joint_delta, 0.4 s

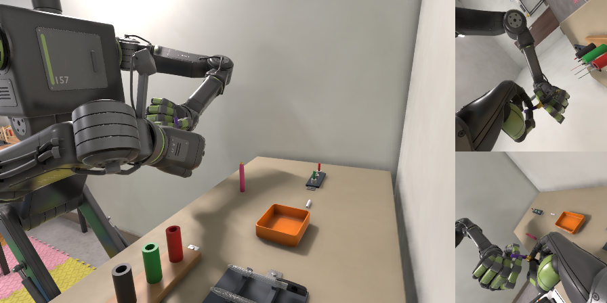R joints 38 17 -18 76 94 -95 27, 453 -49 968, -73 64 -22, 67 66 -34, 0, tips 13 38 104, 18 58 109, 6 45 63, -10 43 56, -22 41 51. L joints 78 36 -116 114 -79 -41 61, 463 -52 1006, 89 -44 10, 45 88 -15, 0, tips 13 -39 105, 19 -53 108, 6 -45 63, -10 -43 56, -22 -41 51. Torso joints 417. Base. Camera 786 -435 1087, -47 84 -27, 88 48 -4

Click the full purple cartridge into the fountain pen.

R502501501511503502504500t507514492i504482488m500499500r500500500l501499500 L565488427407219503765500t508478485i506523481m500500500r500500500l501500500 B500500500
